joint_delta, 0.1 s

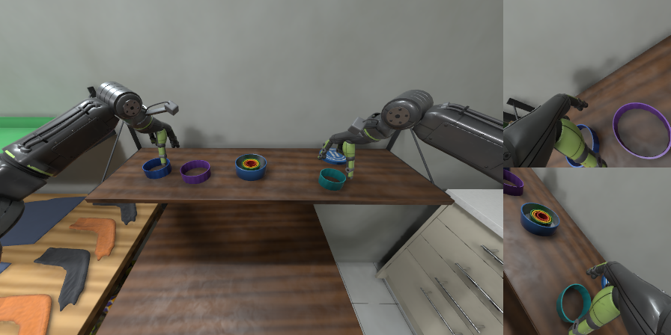R joints 106 57 -88 94 89 -69 17, 550 -262 1146, -1 0 -100, 93 37 -1, 96, tips 15 -10 124, 24 104 125, 6 104 125, -10 41 66, -21 39 60. L joints 94 46 -71 81 68 -82 37, 614 282 1154, 0 -4 -100, -100 -7 1, 96, tips 15 12 123, 24 -104 125, 7 -106 125, -10 -40 66, -21 -39 59. Torso joints 458. Base. Head 0 35. Camera 112 0 1444, 82 0 -58, 0 -100 0

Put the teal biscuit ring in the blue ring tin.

R497502498501496503504500t500500500i500500500m500500500r500500500l501500499 L503531487485518522449500t500500500i500498500m500500500r500500499l499500499 B500500500 E500501
